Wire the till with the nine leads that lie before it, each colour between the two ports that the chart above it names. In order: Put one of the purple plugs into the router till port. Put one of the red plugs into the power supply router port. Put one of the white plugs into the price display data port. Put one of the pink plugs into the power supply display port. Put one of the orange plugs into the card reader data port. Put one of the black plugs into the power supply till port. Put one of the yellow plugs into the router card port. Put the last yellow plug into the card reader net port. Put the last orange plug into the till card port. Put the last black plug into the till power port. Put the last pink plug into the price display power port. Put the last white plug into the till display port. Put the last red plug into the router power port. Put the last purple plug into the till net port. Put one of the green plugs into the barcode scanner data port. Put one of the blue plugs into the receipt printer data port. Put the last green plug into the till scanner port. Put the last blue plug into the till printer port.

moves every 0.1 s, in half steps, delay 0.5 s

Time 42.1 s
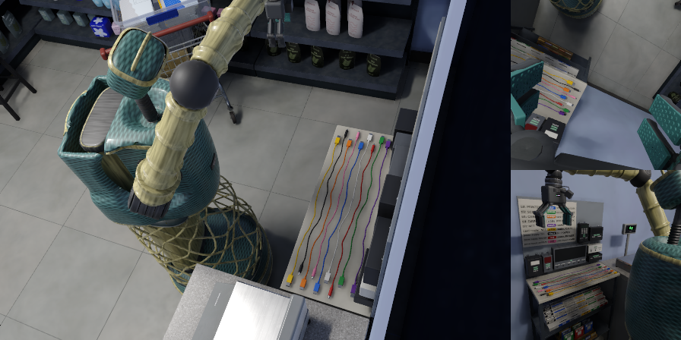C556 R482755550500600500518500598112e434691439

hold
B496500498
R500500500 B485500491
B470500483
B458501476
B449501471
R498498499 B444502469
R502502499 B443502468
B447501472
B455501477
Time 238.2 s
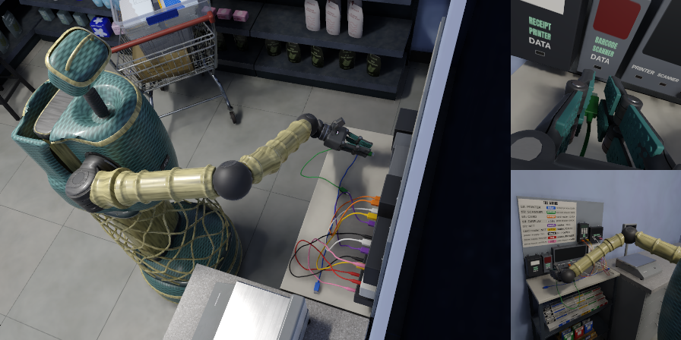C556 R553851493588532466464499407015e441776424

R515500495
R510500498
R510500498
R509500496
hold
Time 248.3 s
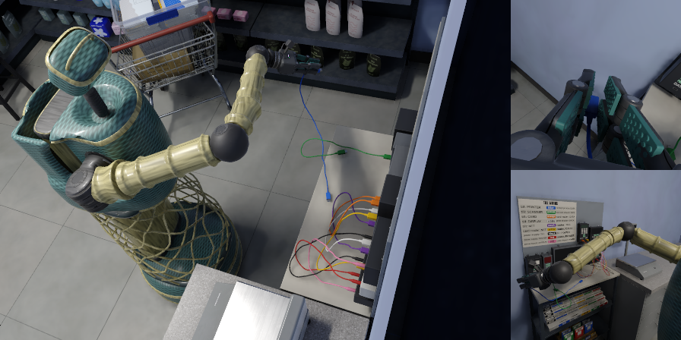C556 R510822570590544506507500400015e440767451

R549550419498518495500
R551548418498516495500
R551546420500516496500
R555544422500514496500
R558544425498514495500
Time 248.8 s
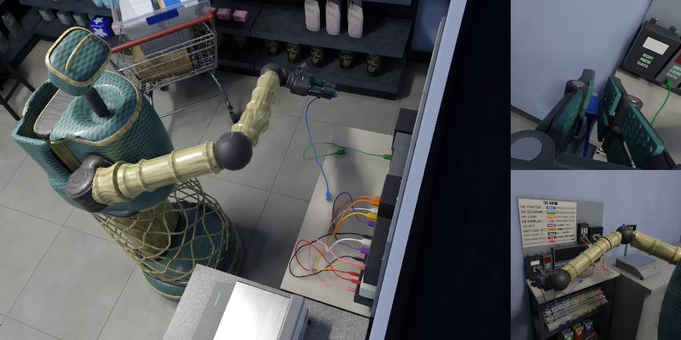C556 R524837546591537483482500402015e442774446

R560538438498512495500
R560530453498508496500
R551516472499506498500
R540506491
R522500501
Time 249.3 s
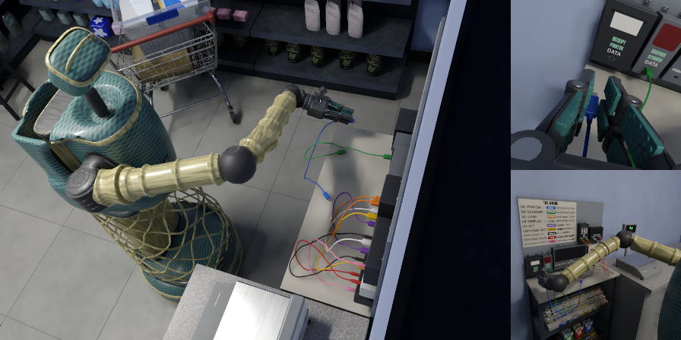C556 R538848526590533471469500405015e443783440

hold
R498498501
hold
hold
hold
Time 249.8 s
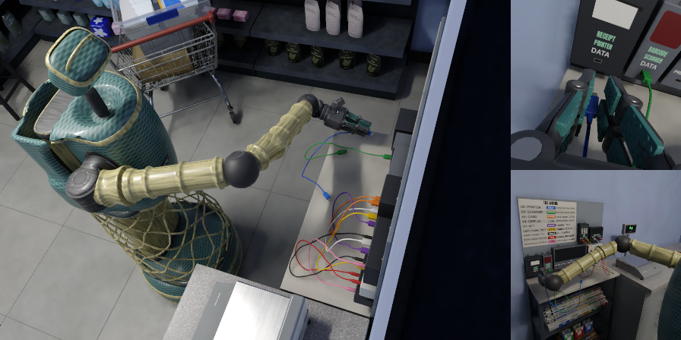C556 R551853519589532466464500407015e444789441

hold
hold
R528494489
R554490478
R561492475
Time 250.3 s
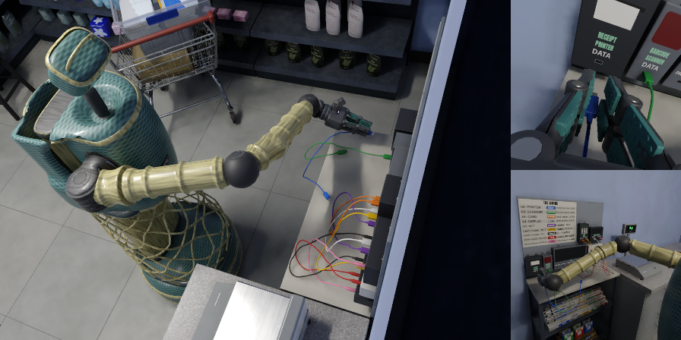C556 R550853519589532466465500406015e444789441

R555496477
R545498482
R534500487
R523500492
R515498495
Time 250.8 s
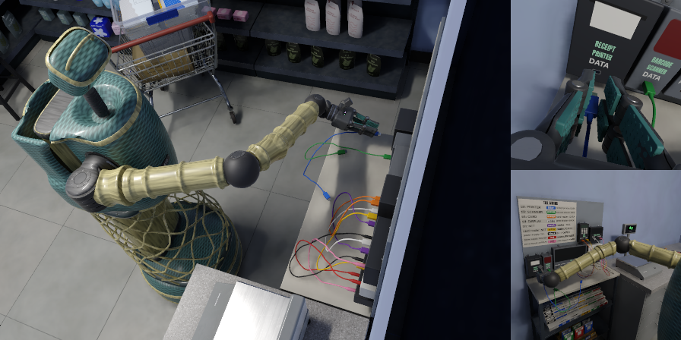C556 R560851515588532466464500407015e444790442

R512498497
R511500495
hold
hold
R511500495
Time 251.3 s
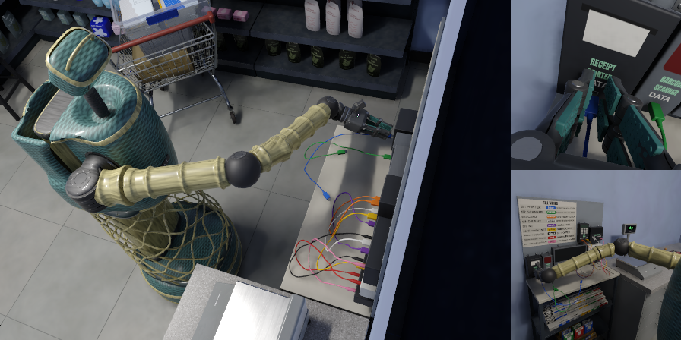C556 R568851512589532466464500407015e445793444

R516500493
R521500493
R523500492
hold
R515500493
hold
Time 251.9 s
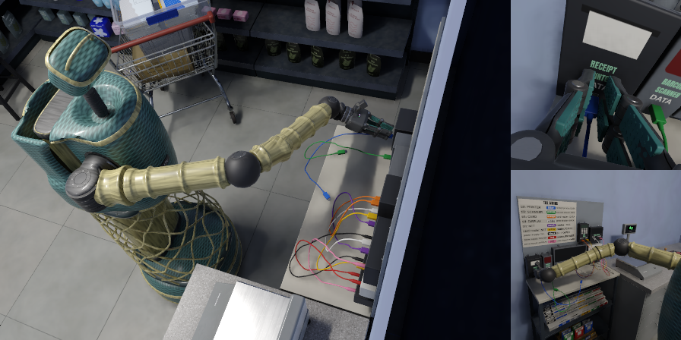C556 R569851512588533466464499407015e445793444

hold
R505500498
R497500499
R496500500
hold
hold
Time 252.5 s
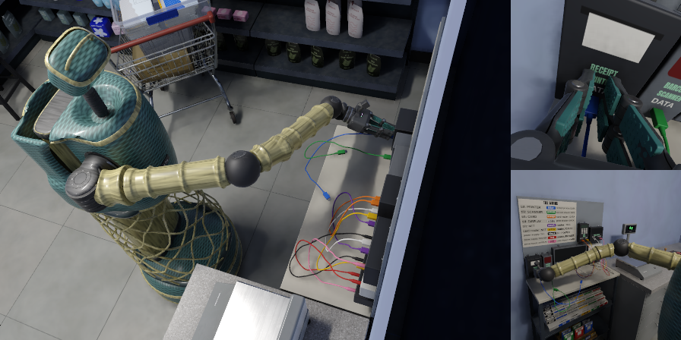C556 R571851512588533466464499407015e445794445

R498500501500500500510
hold
hold
hold
hold
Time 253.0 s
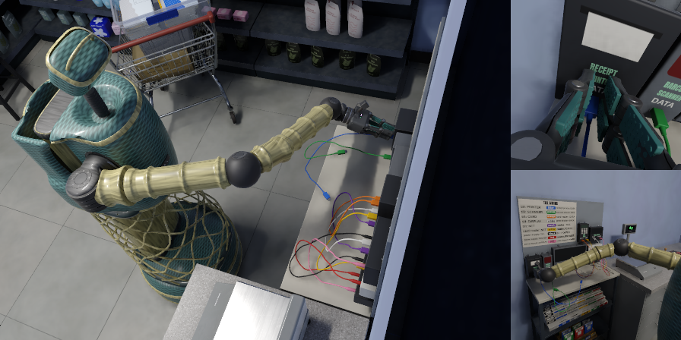C556 R570851512589532466465500406015e445794444

hold
R479492507
R456484514
R437478516500492500500e496456467
R424480517498484501500
R414482513498480501500
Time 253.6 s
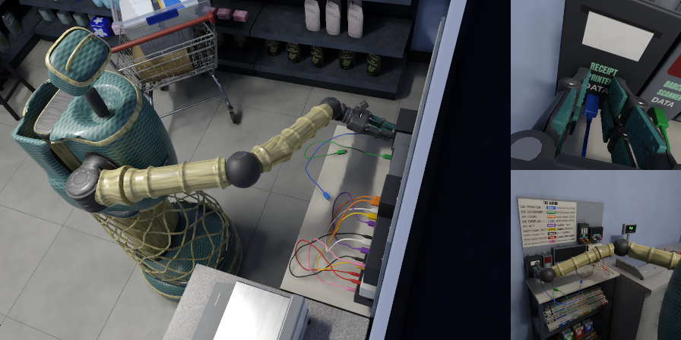C556 R570851512589531467465500406025e445794444

R410488510501480502500
R409494502501478502500
R409504493500478500500
R412514485500478500500
R415524482501478502500
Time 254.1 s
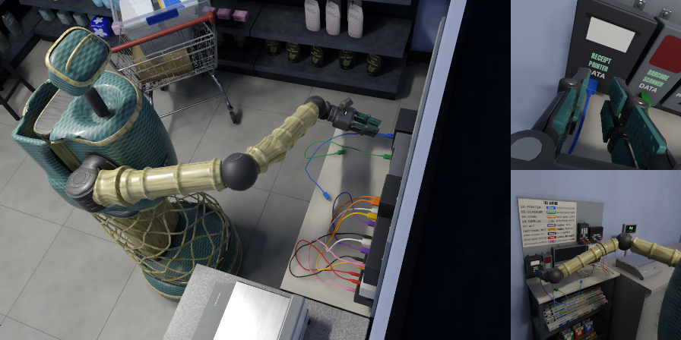C556 R552847516592531476475499403025e443783433

R427534478501480502500
R442542478500482500500e487502453
R465544485500486500500e492508468
R483538492498490501500e497516479
R493522499498494501500
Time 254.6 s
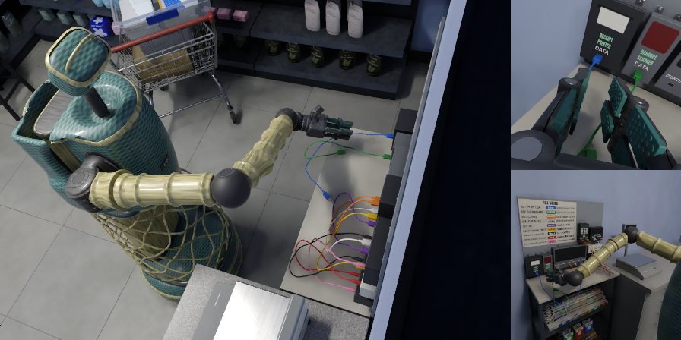C556 R528848513595531495495500400025e438776414

R497508499
hold
hold
R522516495500492500496
R537530490500486500500
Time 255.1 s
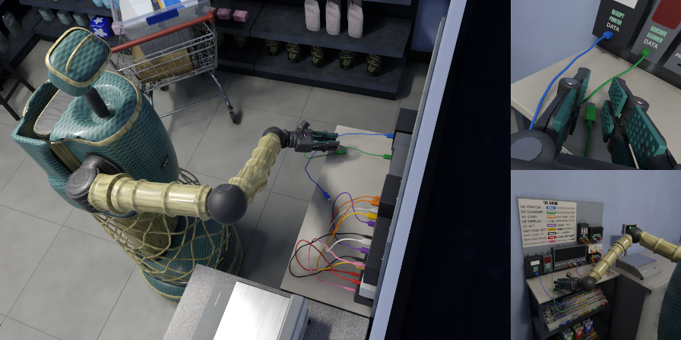C556 R519858510595531506507499400025e437779406

R528534489
R509530496
R498524501
R500518500
R501512497
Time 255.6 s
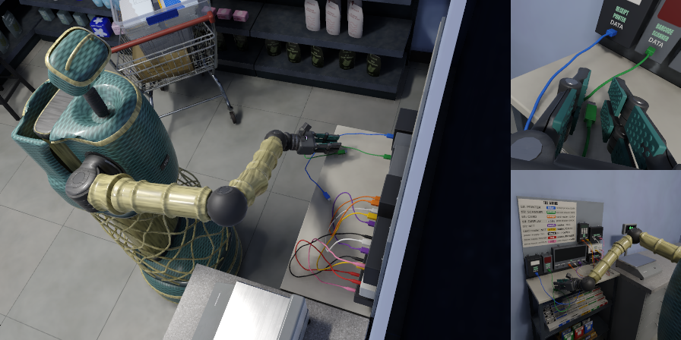C556 R524862508594531512513499401021e437781404

R500508500
hold
hold
R500504500501498502479
hold
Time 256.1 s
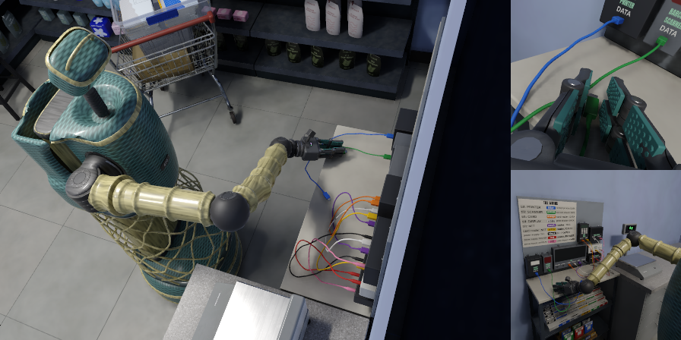C556 R524867508594531512513499401021e437786404

R500504500500500500500
hold
hold
hold
R500480496498504501500
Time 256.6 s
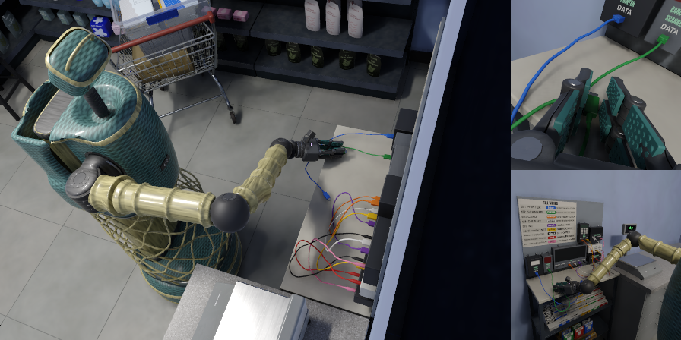C556 R524867508594531513514500401016e437786403

R500456485498510501500e495460502
R501440462500518500500
R501440440500524500500
R506452421500528500500
R510468405500530500500
R514482401500532500500
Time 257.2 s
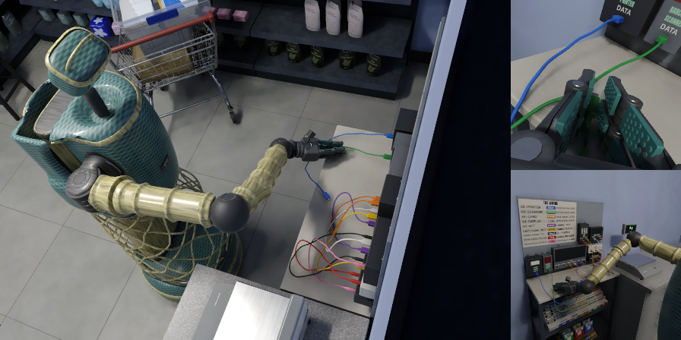C556 R524865507594531511512499401015e437783403

R518490400500532500500e488494475
R526498407500530500500e493498484
R531502418500526500500
R533504441500520500500
R532502464500512500500
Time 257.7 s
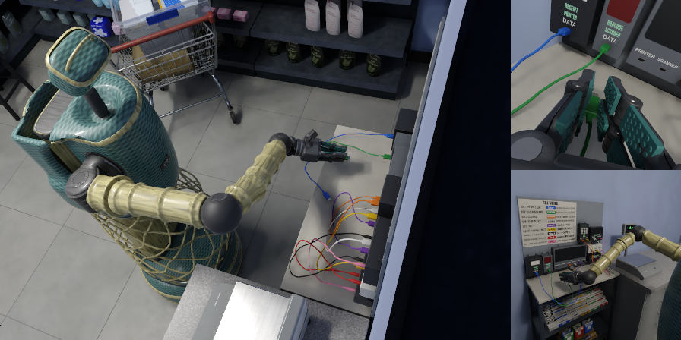C556 R526852487594532488488500401015e432776395

R518500485
R505498498499502498500
R500498500
hold
R504500498
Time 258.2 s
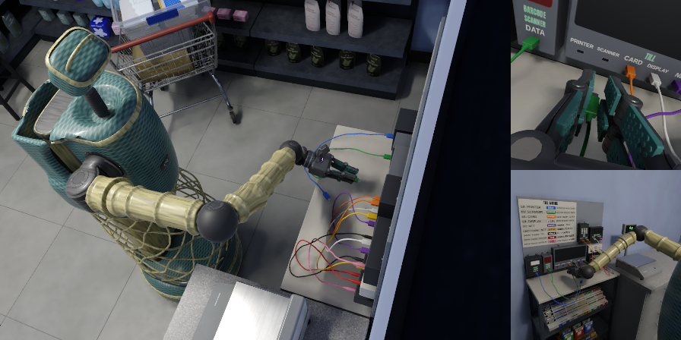C556 R534852466589532467466500406015e431777392

R526496490
R551492481
R562494476
R556496479
R545498482
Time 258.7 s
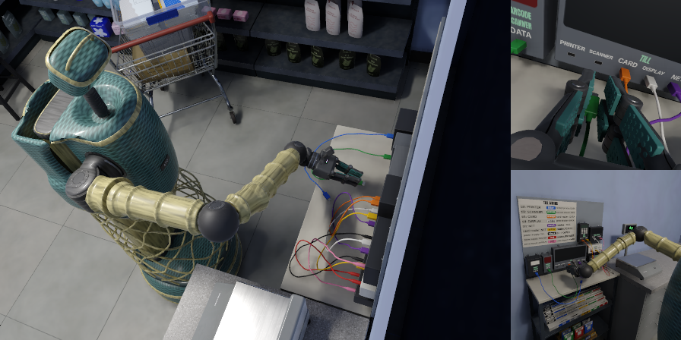C556 R535852465589531466464500407015e431777392

R532498488
R523500492
R515500495
R510500498
R511500495
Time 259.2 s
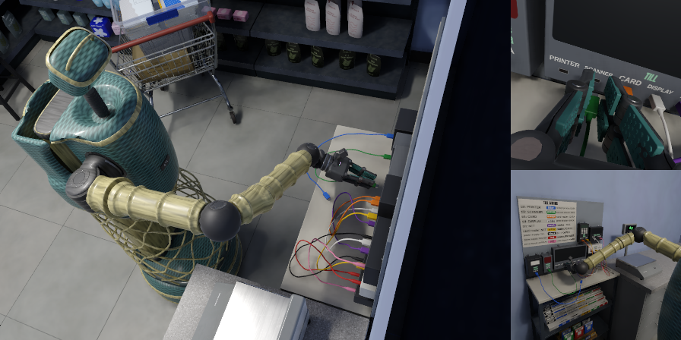C556 R550851460589531466464500407015e432779394

hold
R507500497
hold
hold
R511500495
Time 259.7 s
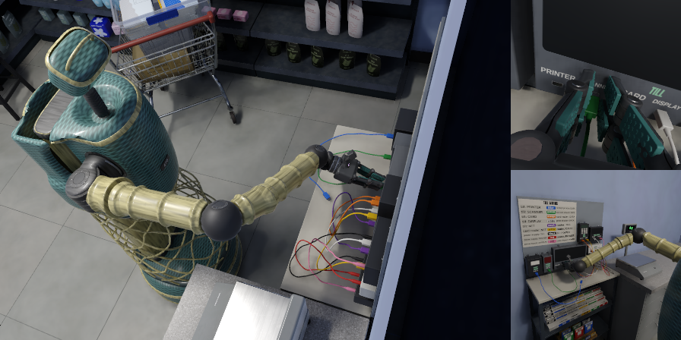C556 R553851458589532466464500407015e433780394

R515500495
R519500494
R523502492
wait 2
R505500498499500498500
R498500501
